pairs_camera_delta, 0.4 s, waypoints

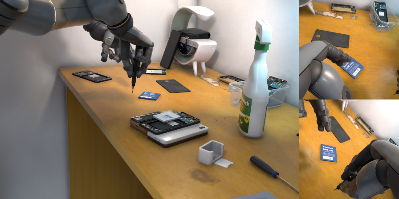R -43 -76 1041, -4 94 33, 73 -20 65, 1, tips 17 37 123, 24 54 124, 6 55 125, -14 43 56. L -87 -115 1148, 23 89 -39, -75 -9 -65, 96, tips 16 12 122, 29 -101 125, 6 -107 125, -13 -40 66. Base. Camera 377, 4 -95 -32

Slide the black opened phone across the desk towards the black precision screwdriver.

R: position x=+1 y=+0 z=-1 grip=-1 thumb thumb_x=+2 thumb_y=+17 thumb_z=-6 index index_x=-1 index_y=-8 index_z=-3 middle middle_x=+0 middle_y=-9 middle_z=-4 ring ring_x=+0 ring_y=-1 ring_z=+0 | L: position x=+0 y=+0 z=+0 thumb thumb_x=+0 thumb_y=+0 thumb_z=+0 index index_x=+1 index_y=-5 index_z=-2 middle middle_x=+0 middle_y=+0 middle_z=+0 ring ring_x=+0 ring_y=+0 ring_z=+0 | base forward=+0 left=+0 turn_left=+0.0
